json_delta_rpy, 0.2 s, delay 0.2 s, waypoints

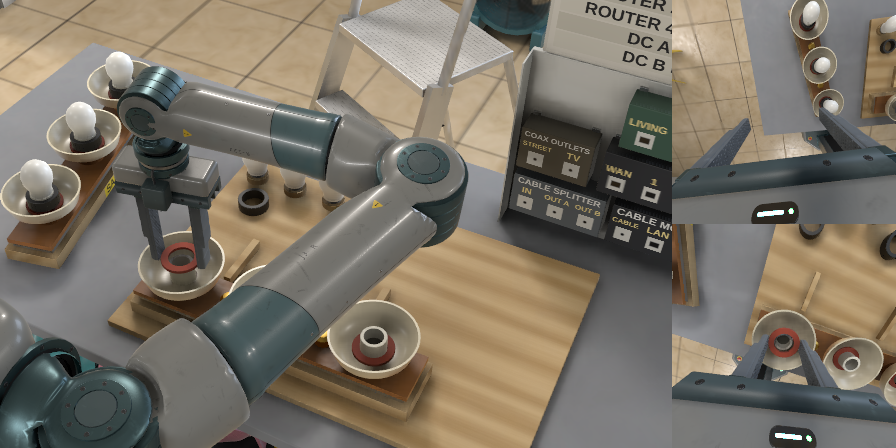R 458 -45 984, 0 0 -100, 17 -98 0, 57. L 564 411 1205, 0 0 -100, 0 -100 0, 128. Base. Camera -264 -633 1917, 65 31 -70, 43 -90 -1

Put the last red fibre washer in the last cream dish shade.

{"right": {"position": {"x": -1.6, "y": 0.9, "z": -1.7}, "rotation": {"roll": 0.2, "pitch": -0.1, "yaw": 0.0}, "grip": 0.35}, "left": {"position": {"x": 0.0, "y": -0.8, "z": 0.4}, "rotation": {"roll": 0.0, "pitch": -0.1, "yaw": 0.0}}, "base": {"forward": 0.0, "left": -0.4, "turn_left": 0.0}}
